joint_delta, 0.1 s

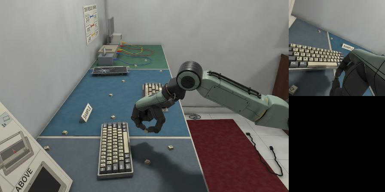R joints 28 15 98 -12 -75 20, 615 -288 62, 4 -3 -100, 66 -75 5, 3, tips 23 39 129, 25 67 131, 8 54 76, -14 51 67. Torso joints 705. Base. Camera 814 379 505, -25 -88 -41, -96 27 0

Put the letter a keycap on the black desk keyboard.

R526464541449585581497t501506497i501495497m500500500r500500500 B500500500
